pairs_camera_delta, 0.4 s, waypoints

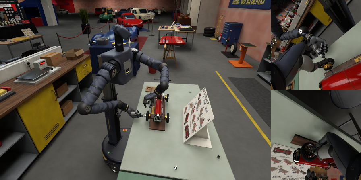R 55 215 1278, 98 7 -17, 7 71 70, 0, tips 15 40 125, 17 51 125, 6 43 71, -10 40 63, -21 39 57. L 104 136 1246, -8 96 28, 99 12 -11, 9, tips 15 -30 124, 15 -65 126, 6 -43 74, -10 -40 66, -21 -39 59. Base. Camera 892, -3 -87 -49

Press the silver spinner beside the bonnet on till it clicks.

R: position x=+9 y=+1 z=+0 thumb thumb_x=+0 thumb_y=+5 thumb_z=-2 index index_x=+1 index_y=-4 index_z=-2 middle middle_x=+0 middle_y=+0 middle_z=-2 ring ring_x=+0 ring_y=+1 ring_z=-2 little little_x=+0 little_y=+1 little_z=-1 | L: position x=+0 y=+0 z=+0 thumb thumb_x=+0 thumb_y=-1 thumb_z=+0 index index_x=+0 index_y=+0 index_z=+0 middle middle_x=+0 middle_y=+0 middle_z=-1 ring ring_x=+0 ring_y=+0 ring_z=-1 little little_x=+0 little_y=+0 little_z=+0 | base forward=+0 left=+0 turn_left=+0.0
